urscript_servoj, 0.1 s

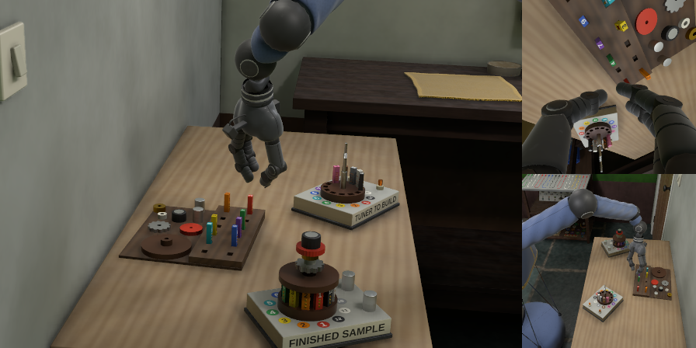R joints 123 -1 -137 85 -68 37 -150, 824 -33 136, -6 -31 -95, 69 -70 18, 21, tips 0 -14 177, 15 20 178, -15 39 178. Torso joints 564. Base. Camera 789 1602 718, 2 -94 -33, -100 -3 4
servoj([2.1540, -0.0176, -2.3913, 1.4751, -1.1861, 0.6489, -2.6258])
rq_move(220)
set_thumb([0.000, -0.014, 0.177])
set_index([0.015, 0.020, 0.178])
set_middle([-0.015, 0.039, 0.178])
set_torso([0.564])
set_base([0.000, 0.000, 0.0000])

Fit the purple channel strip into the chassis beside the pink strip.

servoj([2.1269, -0.0785, -2.4098, 1.4221, -1.1424, 0.6181, -2.7257])
set_base([0.000, 0.000, -0.0004])
